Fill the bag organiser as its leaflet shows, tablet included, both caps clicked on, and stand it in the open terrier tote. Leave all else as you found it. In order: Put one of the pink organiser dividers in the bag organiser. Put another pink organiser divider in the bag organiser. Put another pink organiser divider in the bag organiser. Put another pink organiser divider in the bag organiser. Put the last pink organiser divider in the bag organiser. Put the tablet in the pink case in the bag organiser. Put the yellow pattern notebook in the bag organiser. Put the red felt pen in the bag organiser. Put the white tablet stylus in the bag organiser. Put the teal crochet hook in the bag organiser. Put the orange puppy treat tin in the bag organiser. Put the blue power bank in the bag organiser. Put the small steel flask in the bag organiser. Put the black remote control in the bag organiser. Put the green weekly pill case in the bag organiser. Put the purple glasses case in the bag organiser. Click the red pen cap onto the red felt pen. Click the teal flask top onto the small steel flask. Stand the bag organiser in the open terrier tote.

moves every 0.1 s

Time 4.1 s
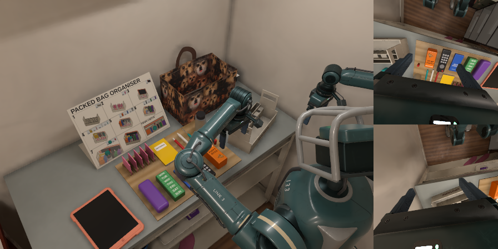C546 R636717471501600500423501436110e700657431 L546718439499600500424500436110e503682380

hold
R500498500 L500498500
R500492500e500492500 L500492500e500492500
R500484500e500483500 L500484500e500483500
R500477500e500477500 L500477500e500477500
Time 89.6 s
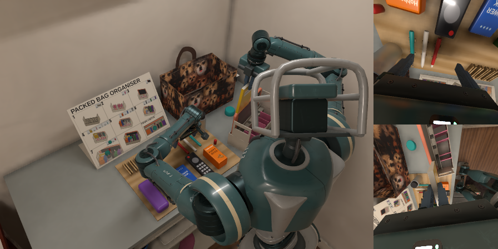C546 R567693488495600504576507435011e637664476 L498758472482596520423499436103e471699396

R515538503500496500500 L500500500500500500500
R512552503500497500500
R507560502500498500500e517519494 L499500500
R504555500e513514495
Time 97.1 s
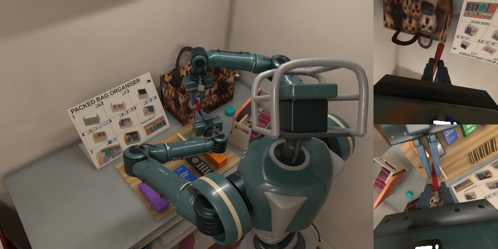C546 R513703477500600500405500469026e586660475 L513712472469517594405500469011e462690391

R500500500500500500474
hold
hold
hold
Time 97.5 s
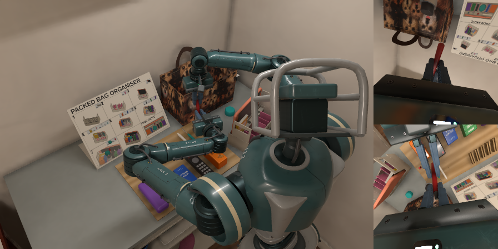C546 R513703477500600500405500469012e586660475 L513712472470517594405500469011e462690391

hold
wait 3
L500500500500499500512
hold
L500500500
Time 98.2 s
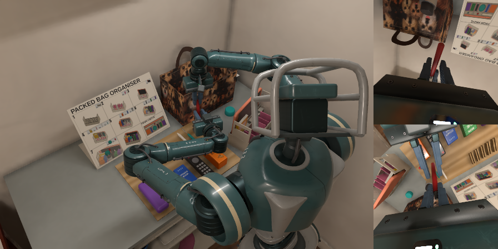C546 R513703477500600500405500469012e587660475 L513712472469517593405500469023e462690391

hold
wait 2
L502500495
L504498485
R506500503501498501500 L505502481497499499500
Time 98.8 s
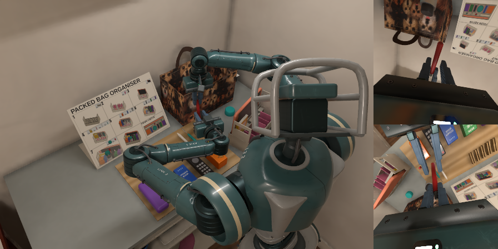C546 R513703477500600500405500468012e586660475 L514711468469518593405500468023e462691391

R518500508502495502500 L503509485493498496500
R533500516505492504500 L499521496487496493500e502504501
R547500523507489505500 L494534506480493489500e504505503
R555500526508486506500 L491542513475492487500e508508505
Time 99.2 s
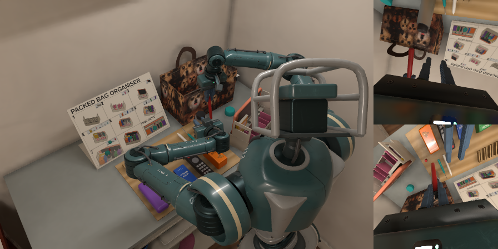C546 R528704484493599508410497456012e602661479 L513722468466542584408504461023e463693391

R558500527508485506500 L490547514472491485500e508510505
R558500527509486506500 L490548514472491485500e511510507
R558500527509486506500 L490547514472491485500e514511509
R558499527509486506500 L491546513472491485500e517508512
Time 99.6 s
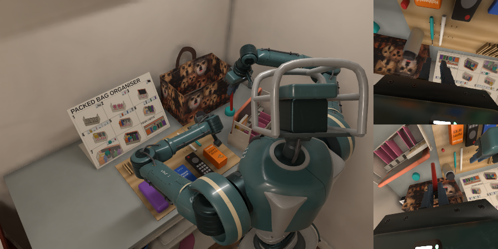C546 R553704495481597518422496438012e632665477 L508742474469578555415504447023e467697394

R557499527509486506500 L491546513471490484500
R551499524508487506500 L493540511474491486500
R542500519506489504500 L494532508480494489500
R531501514505492503500 L496520505488496493500
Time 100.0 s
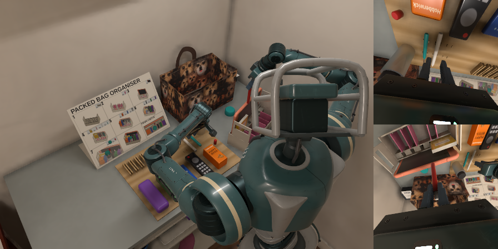C546 R573703504470592524434498425012e656670467 L505757478481595523422499437023e477700400

R521504510504495502500 L497509502494498496500
R516514508502496502500
R513530506502497501500 L499500500
R509545504501498501500
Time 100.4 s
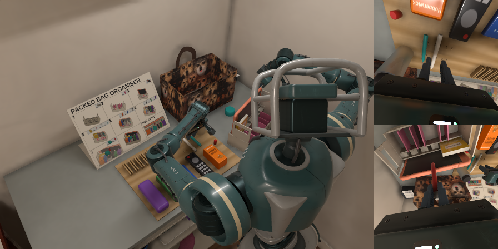C546 R579712507467591526438500421012e663673461 L505758478483597519423499436023e480701401

R504555501
R501552500
R500541499
R500526499
